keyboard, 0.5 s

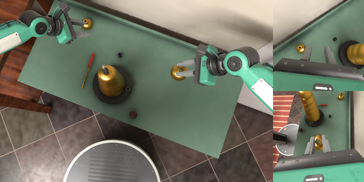R 151 816 191, -64 77 7, 11 1 99, 21. L -196 931 376, 60 76 23, 36 0 -93, 38. Base. Camera 1081, 1 99 14, 100 -1 0

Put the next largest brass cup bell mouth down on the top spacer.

R> a96 r75 s3 q4 x21 L> a18 f48 w70
